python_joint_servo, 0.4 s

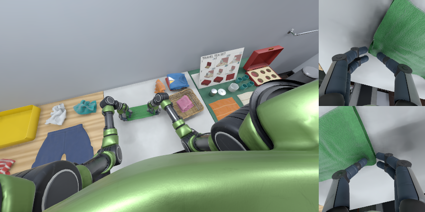R joints -13 0 92 35 -76 120, 450 -70 810, -11 0 -99, -33 -94 4, 20, tips 0 -20 145, 12 18 147, -12 18 147. L joints 1 8 82 38 -92 115, 464 161 813, -31 -1 -95, 31 -95 -9, 19, tips 0 20 145, 12 -18 146, -12 -14 146. Torso joints 697. Base. Camera 93 -16 1682, 42 -12 -90, -27 -96 0
right.servo_j([-0.227, -0.007, 1.604, 0.614, -1.326, 2.102])
right.gripper.move(0.020)
right.move_thumb(0.000, -0.020, 0.145)
right.move_index(0.012, 0.018, 0.147)
right.move_middle(-0.012, 0.018, 0.147)
left.servo_j([0.019, 0.132, 1.433, 0.659, -1.613, 2.001])
left.gripper.move(0.019)
left.move_thumb(0.000, 0.020, 0.145)
left.move_index(0.012, -0.018, 0.146)
left.move_middle(-0.012, -0.014, 0.146)
torso.move(0.697)
base.move(0.000, 0.000, 0.000)

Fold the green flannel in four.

right.servo_j([-0.209, -0.017, 1.612, 0.617, -1.334, 2.086])
right.gripper.move(0.026)
right.move_thumb(0.000, -0.023, 0.145)
right.move_index(0.012, 0.021, 0.147)
right.move_middle(-0.012, 0.021, 0.147)
left.servo_j([0.036, 0.131, 1.434, 0.658, -1.629, 1.982])
left.gripper.move(0.026)
left.move_thumb(0.000, 0.022, 0.146)
left.move_index(0.012, -0.021, 0.147)
left.move_middle(-0.012, -0.021, 0.146)
